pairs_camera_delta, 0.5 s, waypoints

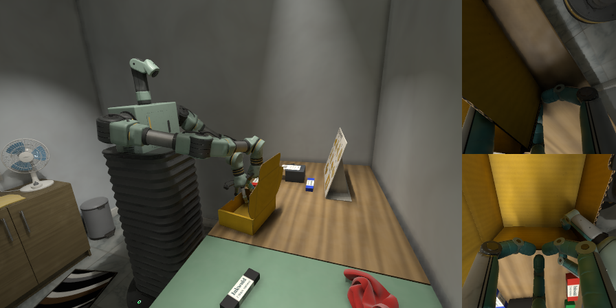R 138 186 1066, 10 94 32, -46 -24 85, 12, tips 0 -14 131, 12 7 131, -12 7 133. L 85 247 1125, 29 95 14, -80 16 59, 14, tips 0 13 128, 18 -10 133, -9 -8 126. Base. Camera 561, -7 -96 -28

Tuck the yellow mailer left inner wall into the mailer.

R: position x=-2 y=+22 z=+3 rotation rx=-0.2 ry=-0.1 rz=+0.5 grip=+19 thumb thumb_x=+0 thumb_y=-11 thumb_z=+9 index index_x=+16 index_y=+6 index_z=+12 middle middle_x=-1 middle_y=+1 middle_z=+0 | L: position x=+0 y=+2 z=-1 rotation rx=-0.4 ry=+0.3 rz=+0.1 grip=-14 thumb thumb_x=-1 thumb_y=-11 thumb_z=-2 index index_x=-17 index_y=+9 index_z=-13 middle middle_x=+17 middle_y=+9 middle_z=-12 | base forward=+0 left=+0 turn_left=+0.0
